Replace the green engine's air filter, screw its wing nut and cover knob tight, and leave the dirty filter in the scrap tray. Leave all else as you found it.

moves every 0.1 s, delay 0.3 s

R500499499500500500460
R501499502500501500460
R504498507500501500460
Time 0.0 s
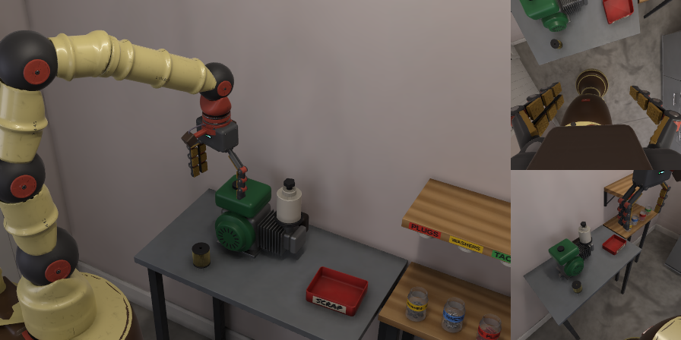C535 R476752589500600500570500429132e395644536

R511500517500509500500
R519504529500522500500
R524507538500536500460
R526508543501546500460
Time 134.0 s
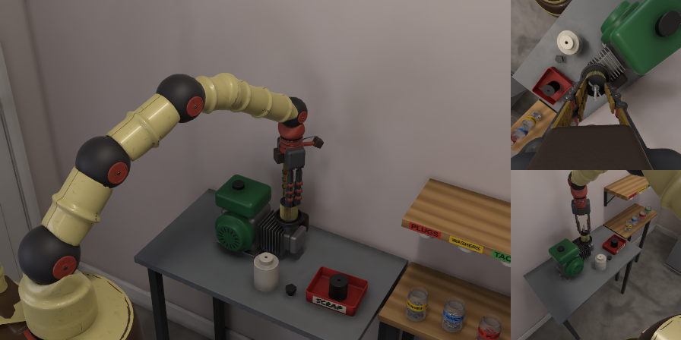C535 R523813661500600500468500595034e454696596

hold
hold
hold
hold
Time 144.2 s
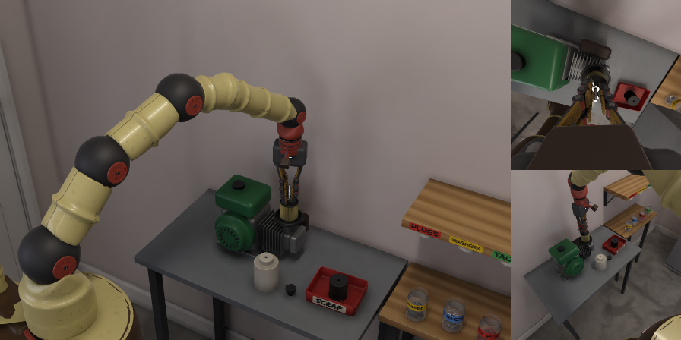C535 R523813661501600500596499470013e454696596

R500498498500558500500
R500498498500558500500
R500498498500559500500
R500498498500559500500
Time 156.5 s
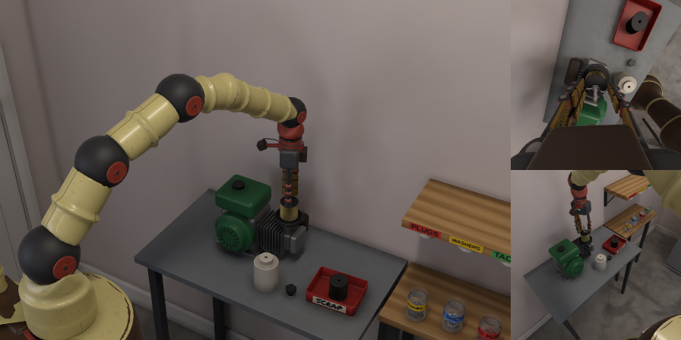C535 R523813661500600500497500400049e454696595

R500498498500492500500
hold
hold
R500498498501501500460
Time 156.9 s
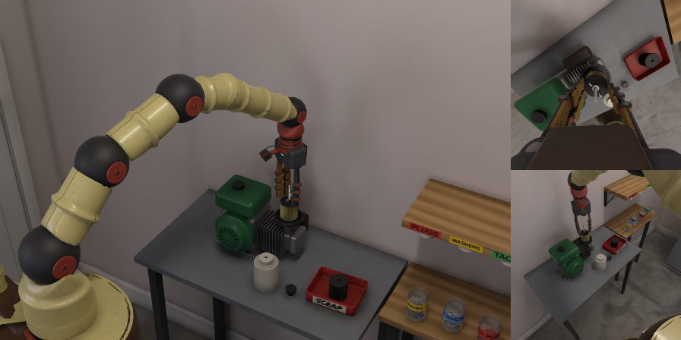C535 R523813661500600499552499414049e454696596

R500498499500500500460
R499498499500500500460
R499499499
R500498498500500500460
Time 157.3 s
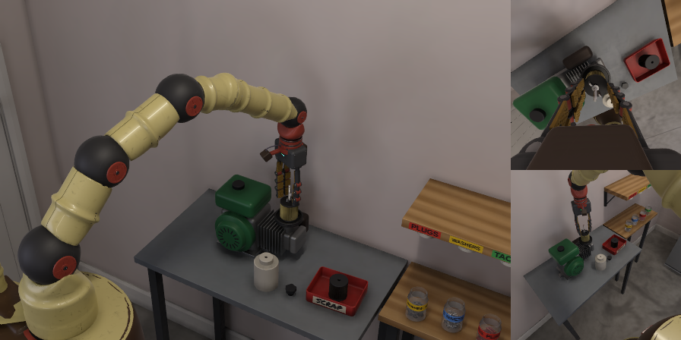C535 R523813661500600500553500415049e454696595

R500498498500500500465
hold
hold
hold
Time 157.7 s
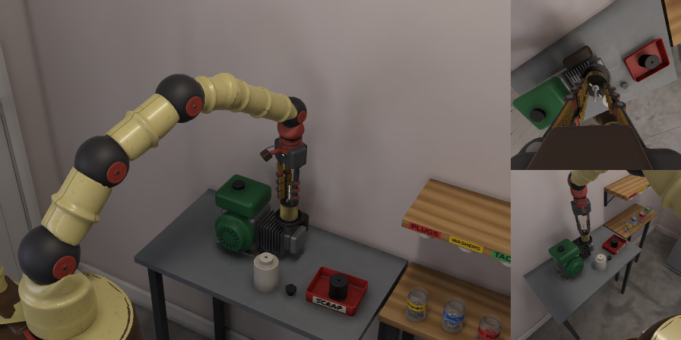C535 R523813661500600499553499415030e454696596

hold
hold
hold
R499498498500502500500
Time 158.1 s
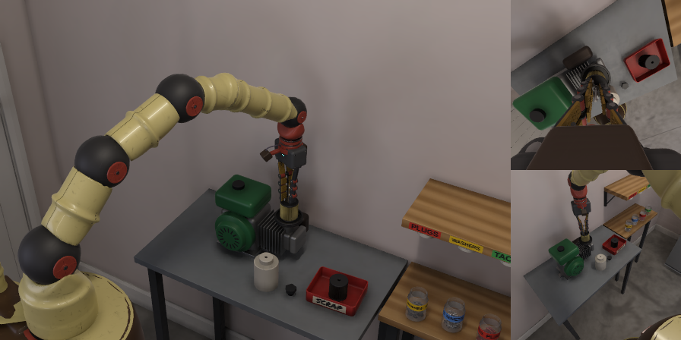C535 R523813661500600500553500415013e454696595

R500498498500511500500
R500498498501521500500
R500498498501529500500
R499498498500535500500
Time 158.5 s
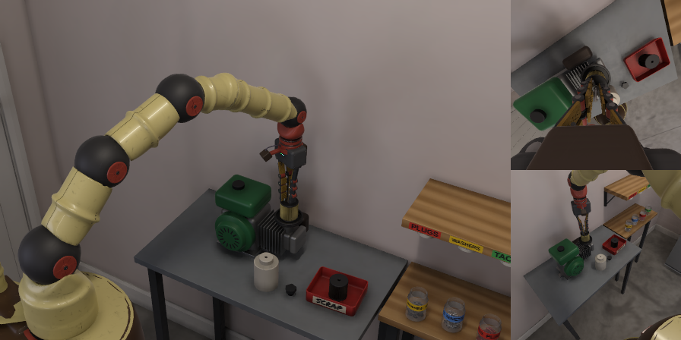C535 R523813661500600499550499413013e454696596

R499498498500538500500
R499498498501538500500
R499498498501535500500
R500498498500531500500
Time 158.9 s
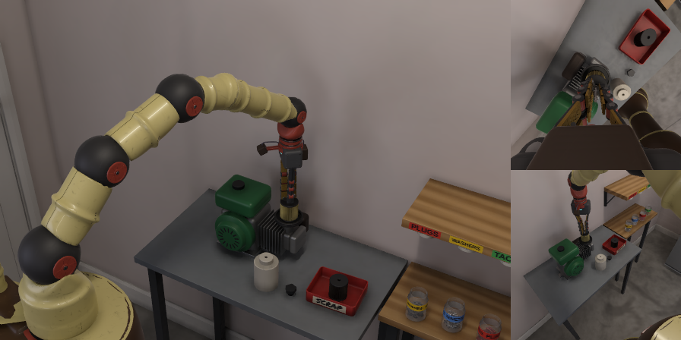C535 R523813661500600499514499401013e454696596

R500498498500527500500
R500498498501523500500
R500498498501520500500
R500498498501516500500
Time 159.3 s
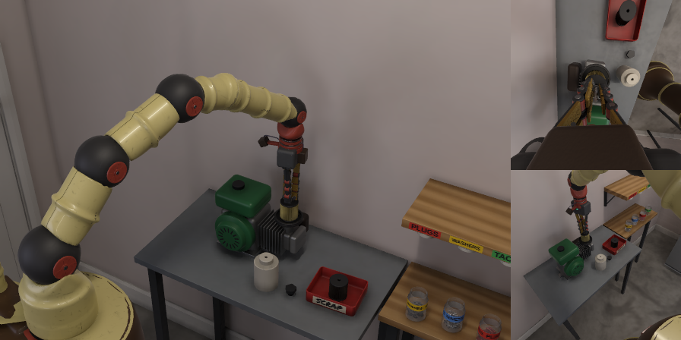C535 R523813661500600499460499408013e454696596

R500498498501510500500
hold
R500498498501503500500
hold
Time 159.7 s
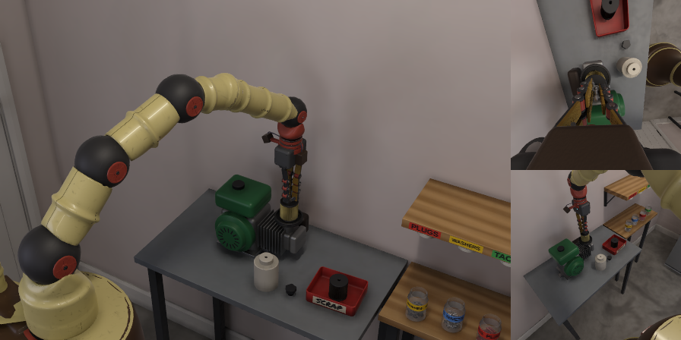C535 R523813661500600499439499420013e454696596

R500498498501502500540
R500498498501502500540
R500498498501502500540
R500498498501502500540
R500499498501502500540
R499499499501501500538
hold
